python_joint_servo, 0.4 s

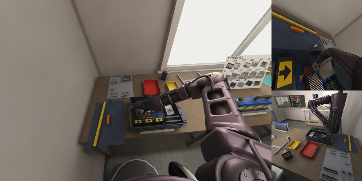R joints 84 42 -129 109 21 -30 74, 455 -99 60, 0 0 -100, 78 62 0, 19, tips 12 23 104, 20 55 105, 6 55 105, -8 34 55, -18 33 49. Torso joints 759. Base. Head -12 48. Camera 128 -19 658, 65 -14 -74, -21 -98 0
arm.servo_j([1.468, 0.741, -2.243, 1.899, 0.375, -0.519, 1.291])
arm.gripper.move(0.019)
arm.move_thumb(0.012, 0.023, 0.104)
arm.move_index(0.020, 0.055, 0.105)
arm.move_middle(0.006, 0.055, 0.105)
arm.move_ring(-0.008, 0.034, 0.055)
arm.move_little(-0.018, 0.033, 0.049)
torso.move(0.759)
base.move(0.000, 0.000, 0.000)
head.move(-0.210, 0.837)

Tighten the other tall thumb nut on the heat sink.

arm.servo_j([1.262, 0.689, -1.992, 1.986, 0.348, -1.157, 1.747])
arm.gripper.move(0.003)
arm.move_thumb(0.014, 0.039, 0.100)
arm.move_index(0.019, 0.048, 0.103)
arm.move_middle(0.005, 0.048, 0.102)
arm.move_ring(-0.008, 0.034, 0.052)
arm.move_little(-0.017, 0.033, 0.046)
